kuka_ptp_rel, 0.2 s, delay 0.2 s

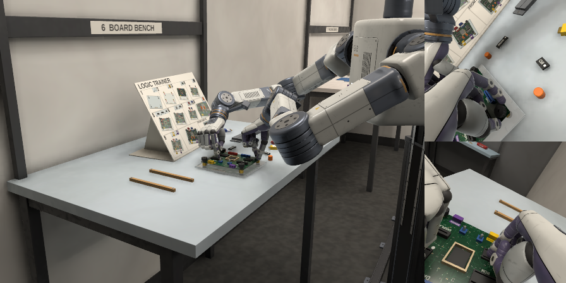R joints 37 51 -48 94 103 -49 -39, 525 -166 35, -7 37 -93, 54 80 28, 0, tips 21 44 80, 18 43 123, 6 43 75, -10 40 66, -22 39 60. L joints 59 5 -88 107 32 -74 53, 389 -167 38, 0 0 -100, -66 75 0, 7, tips 4 -31 125, 28 -61 125, 7 -45 69, -10 -42 62, -21 -40 56. Torso joints 674. Base. Camera 573 1091 433, -3 -96 -27, -100 3 0

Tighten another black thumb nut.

R: PTP_REL {A1 -0.05, A2 0.04, A3 0.04, A4 0.03, A5 0.05, A6 0.01, A7 -0.05}
L: PTP_REL {A1 0.01, A2 -0.05, A3 -0.02, A4 -0.01, A5 -0.02, A6 -0.04, A7 0.03}
L: GRIP(3.7)
L: SET_thumb({thumb_x 0.1, thumb_y -7.9, thumb_z -1.4})
L: SET_index({index_x 0.1, index_y 8.4, index_z -1.4})
